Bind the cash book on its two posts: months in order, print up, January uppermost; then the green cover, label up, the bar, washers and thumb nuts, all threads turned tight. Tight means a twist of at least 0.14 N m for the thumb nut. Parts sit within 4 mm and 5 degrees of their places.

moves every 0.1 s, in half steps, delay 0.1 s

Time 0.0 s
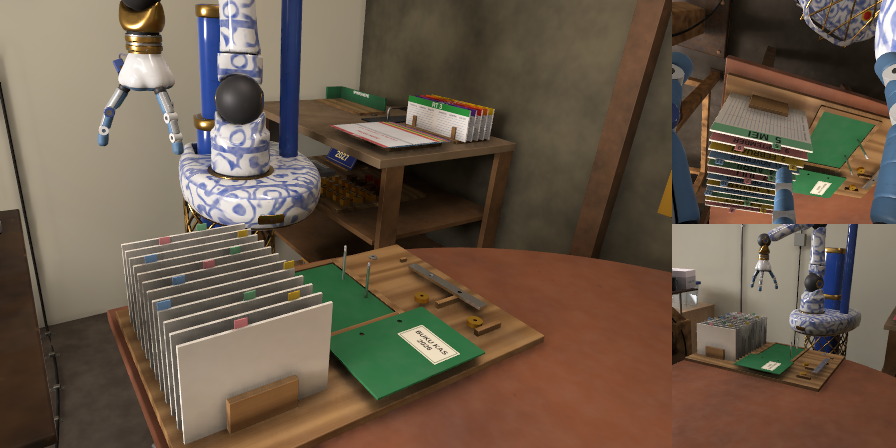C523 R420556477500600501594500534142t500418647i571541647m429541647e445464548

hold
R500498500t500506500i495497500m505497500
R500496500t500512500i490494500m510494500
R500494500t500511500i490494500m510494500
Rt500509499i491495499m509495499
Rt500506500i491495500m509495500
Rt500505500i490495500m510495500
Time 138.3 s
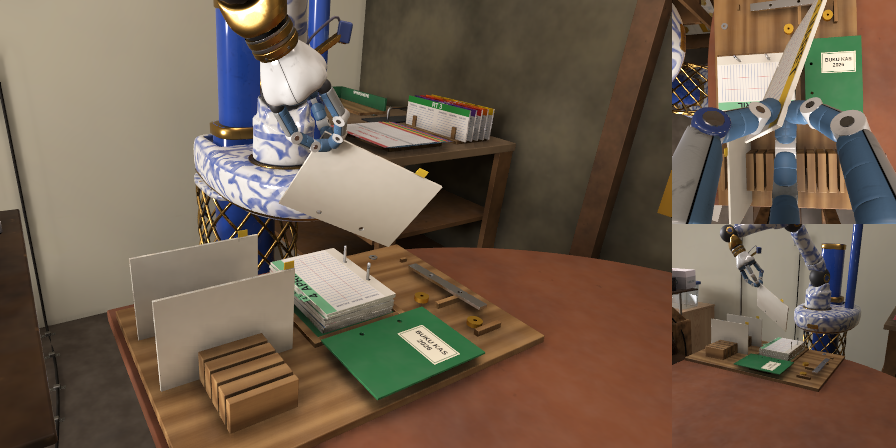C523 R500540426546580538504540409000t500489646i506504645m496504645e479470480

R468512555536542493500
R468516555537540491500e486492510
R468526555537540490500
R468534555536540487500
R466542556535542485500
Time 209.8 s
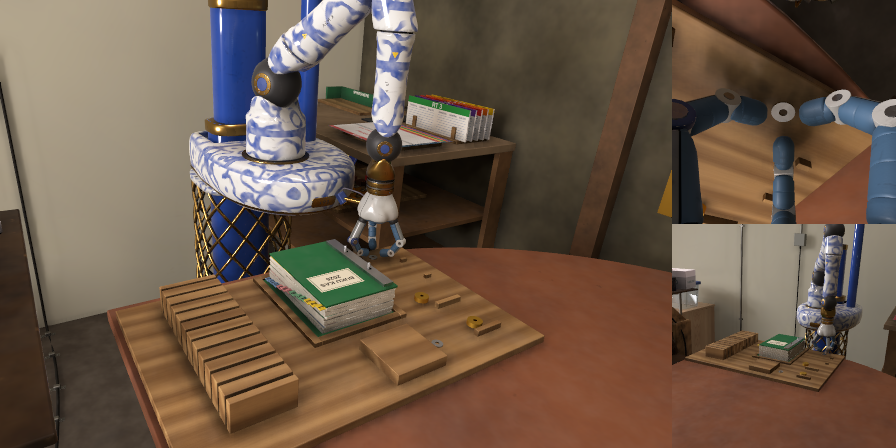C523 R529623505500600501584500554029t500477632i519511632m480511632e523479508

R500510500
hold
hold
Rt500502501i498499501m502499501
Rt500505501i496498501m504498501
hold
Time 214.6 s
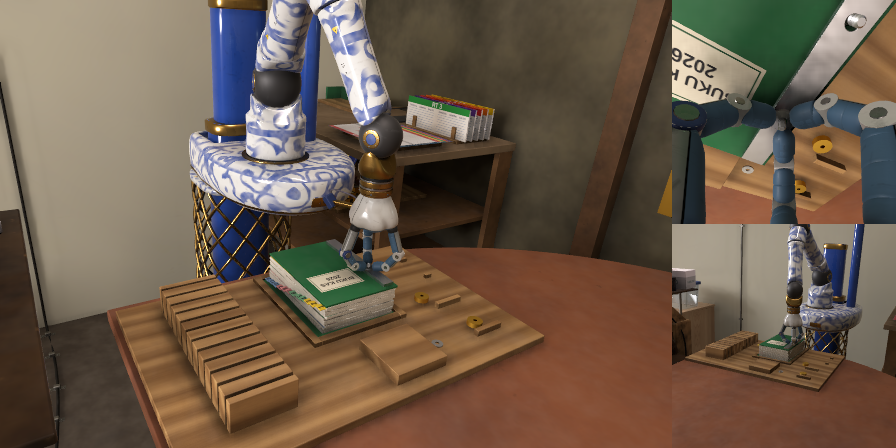C523 R523608459500600500584500554014t500484633i513507633m487507633e488476485

hold
Rt500502499i497498498m504498498
Rt500501499i499499499m501499499
Rt500499500i501500500m499500500
Rt500498500i501501500m499501500
Rt500497500i502501500m498501500
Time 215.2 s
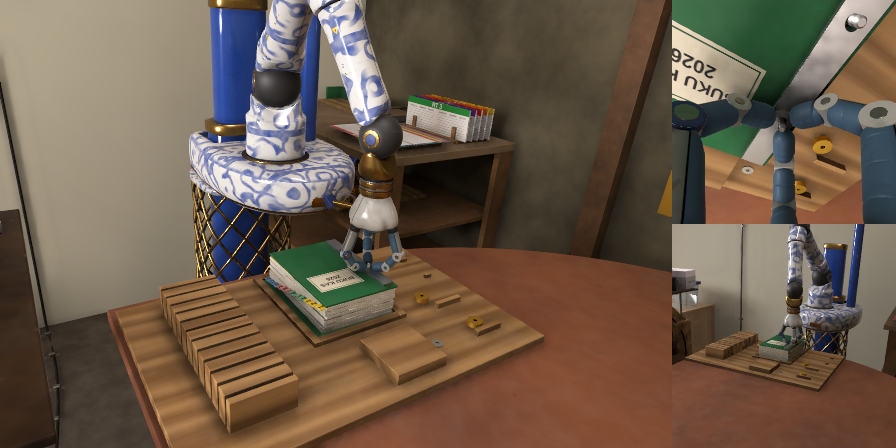C523 R523608459500600500584500554014t500484633i513506633m487507633e488476485

Rt500494500i506504500m494503500
Rt500496500m495503500
Ri504503500
hold
hold
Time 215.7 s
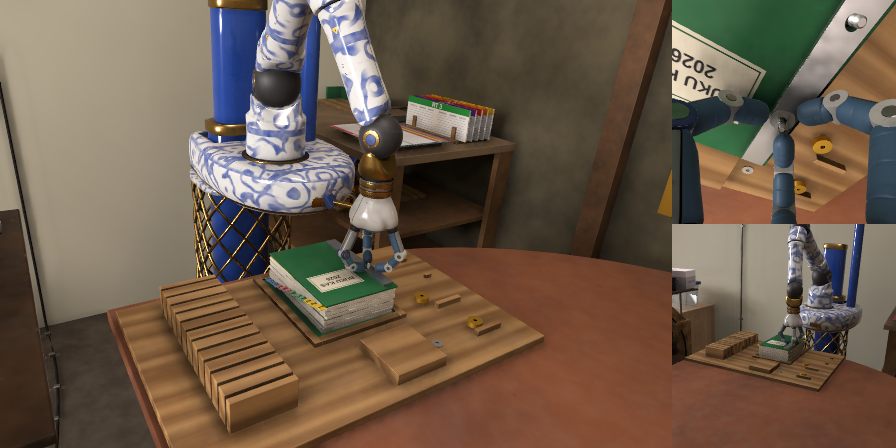C523 R523608459500600500584500554027t500478633i519510633m482511633e488476485

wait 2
R501486498500502500500
R506472494500506500500t500499500i501501500m499501500
R523466476500524500500
R544468452500544500500
R566480425500566500500
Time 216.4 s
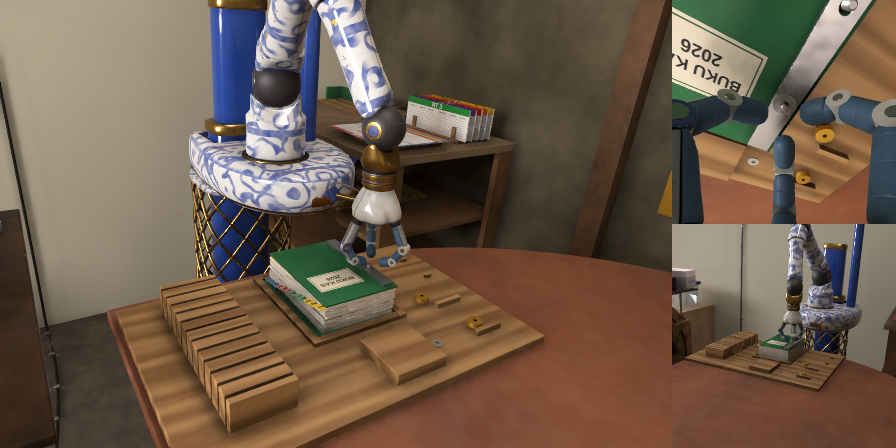C523 R524603457500600500588500547028t500478633i519511633m481511633e488474487

R579496411500582500500
R584518410500586500500
R580540415500580500500
R567564428498568499500
R554578442499554497500
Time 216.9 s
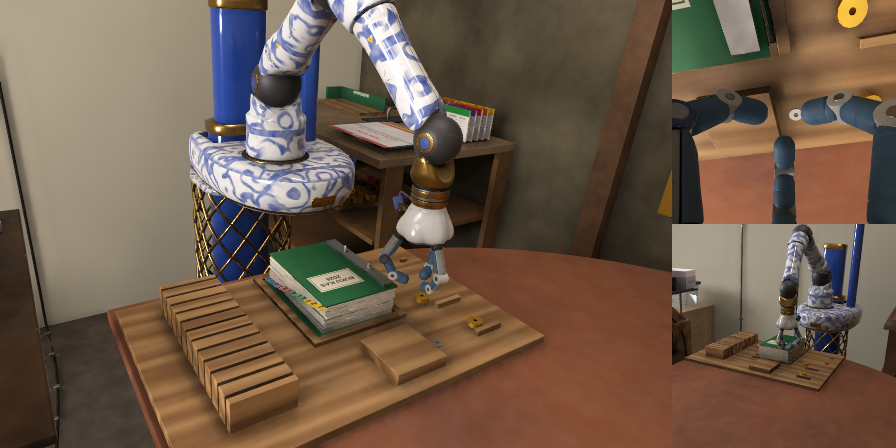C523 R544604436499600501598501482029t500477633i520512633m481512633e502488479

R535568461499536497500
R518548479498520499500
R505522491
R501508498
hold
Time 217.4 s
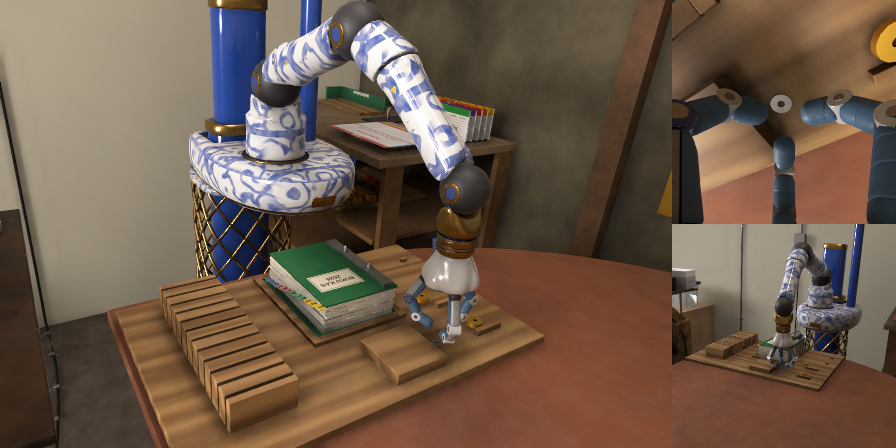C523 R552618427499600501589501454029t500477633i520512633m481512633e511505474

R500500500498500499500
hold
hold
R499512502
R501526504
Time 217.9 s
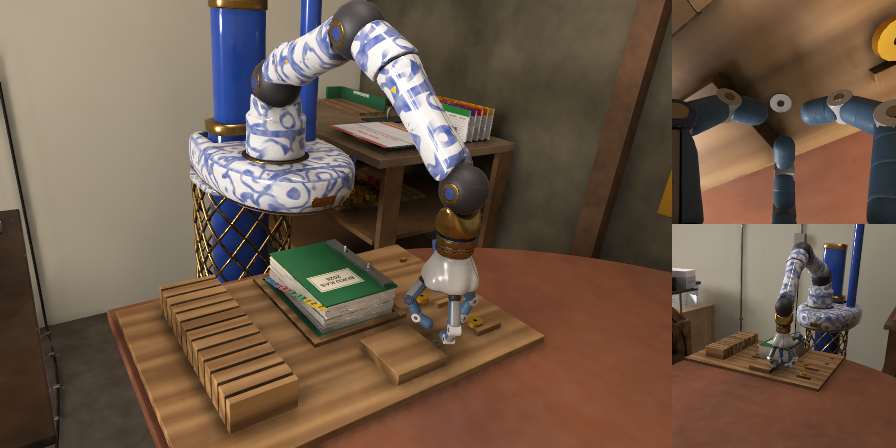C523 R552618426500600500589500454029t500477633i520512633m481512633e511504474

R501530504
R501526503
R500518500
R500510500
R500504500
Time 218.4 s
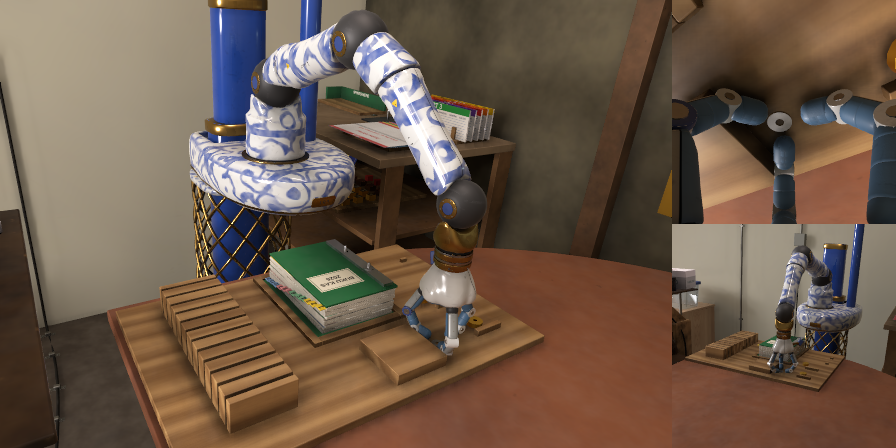C523 R552625427500600500589500454029t500478633i520512633m481512633e512508473

hold
Rt500503500i498498500m502498500
Rt500505500i496497500m504497500
Rt500505500
Rt500504500i496498500m504497500
Rt500504500i495498500m504497500
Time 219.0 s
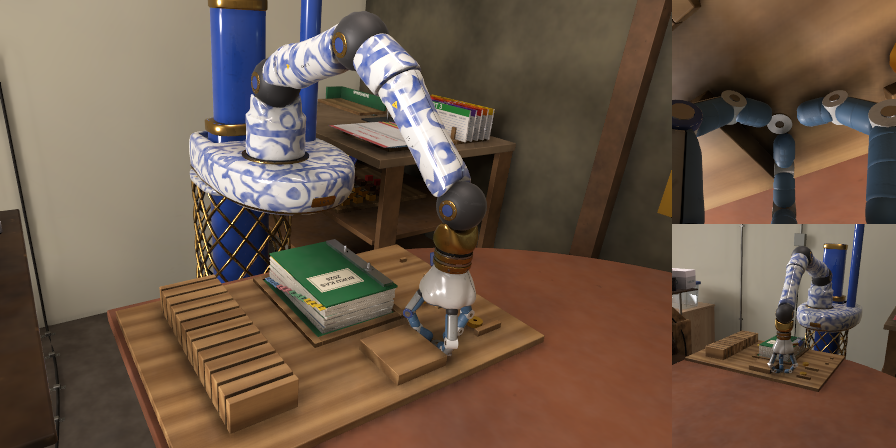C523 R552625427500600500589500454022t500482633i517509633m484510633e512509473

Rm504497500
Rt500504500i496498500m504497500
Rt500498500i496497500m505498500
Rt500500499i499499499m501499499
R500502500t500502498i496498497m504498497
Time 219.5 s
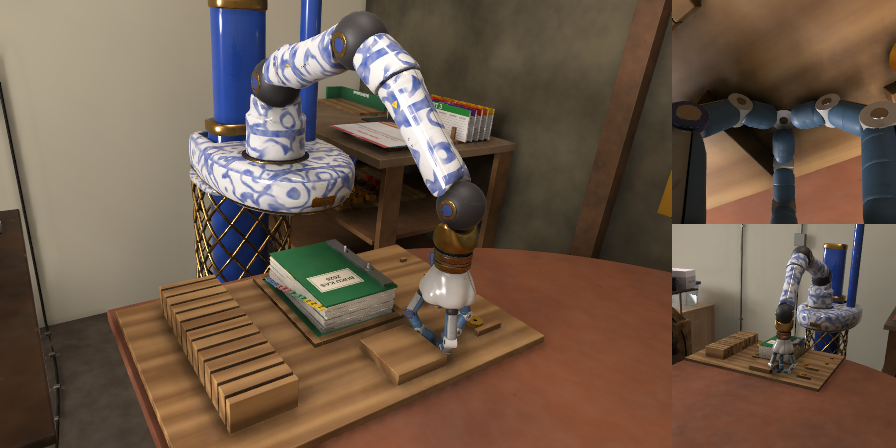C523 R552625427500600500589500454013t500485633i513507633m487507633e512509473

Rt500504497i496498496m504498496
Rt500504498m504498497
hold
hold
R500498500
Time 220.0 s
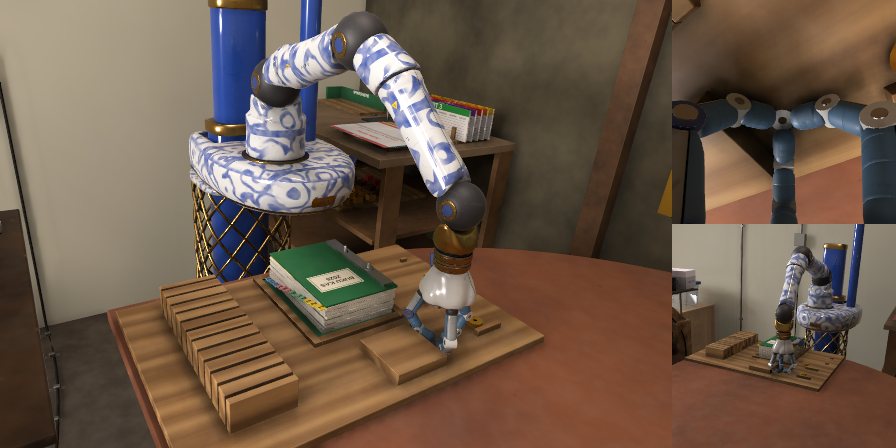C523 R552625427500600500589500454014t500484632i512507632m488507632e512509473

R500492500
R500480500
R499466502
R490446511
R481428523
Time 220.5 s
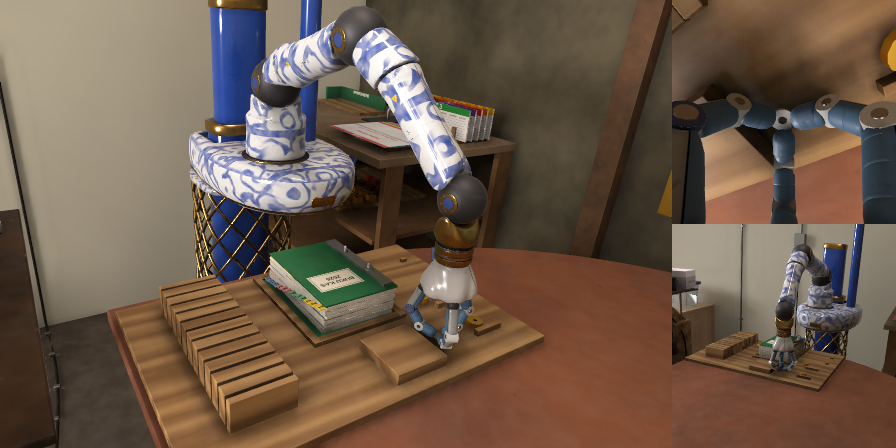C523 R552622427500600500589500454014t500484632i512507632m488507632e511506474

R467416540
R454418554
R440436570
R430456582
R425476590
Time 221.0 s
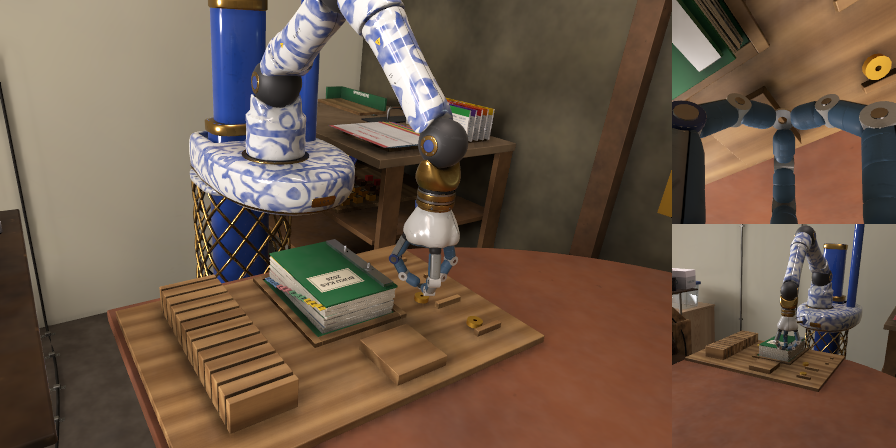C523 R543603439501600499589499454014t500484632i512507632m488507632e503484483

R421488595
R418494597
R416494596
R423498590
R433502578
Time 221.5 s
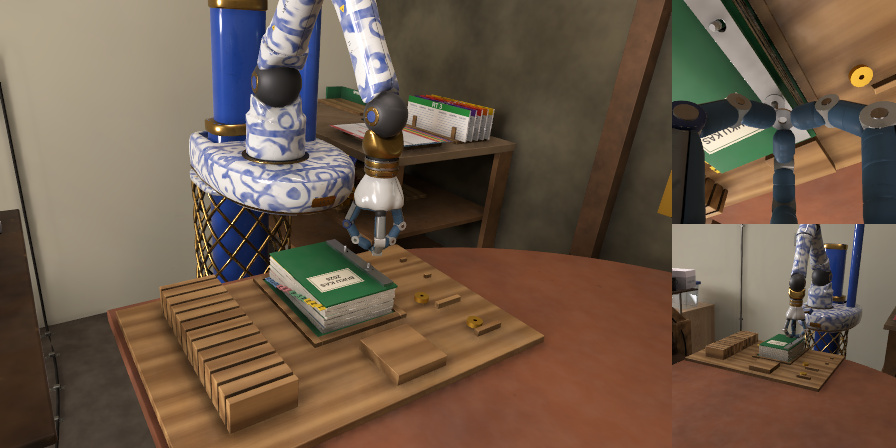C523 R522599463501600499589499454014t500484632i512507632m488507632e493468497

R454506554
R474508531
R490506511
hold
R500500500i497497498m503497498
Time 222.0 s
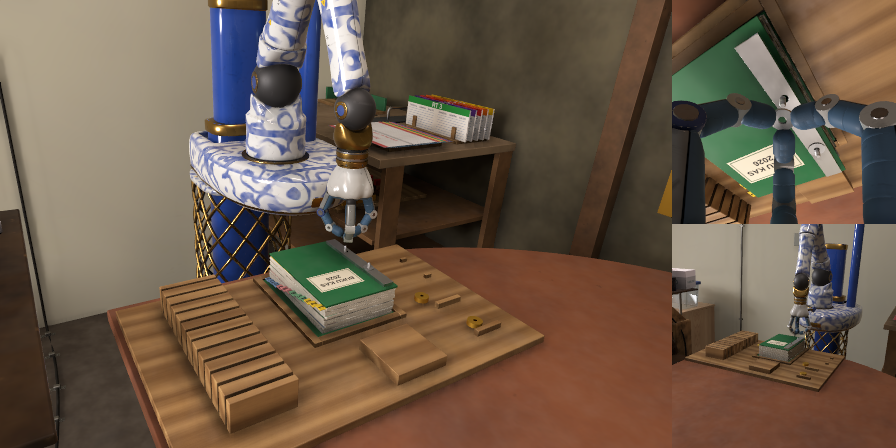C523 R512600475500600500589500454014t500484632i512507632m488507632e489464502

hold
R500502500
R500506500501500503500
R502512501503500503500
R503518499503500503500
R501520498503500503500
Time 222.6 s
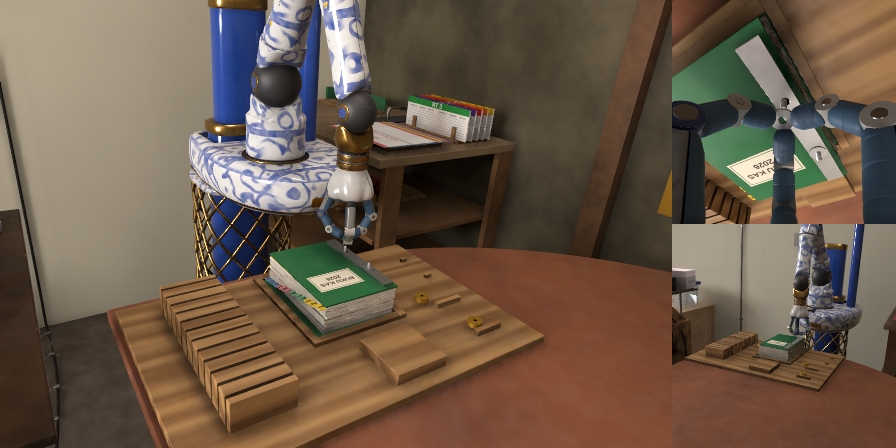C523 R512601475499600501589501454014t500484633i513507632m488507632e490465501

R500518500503500503500
R502514501
R500512500
R500514500
R500512500
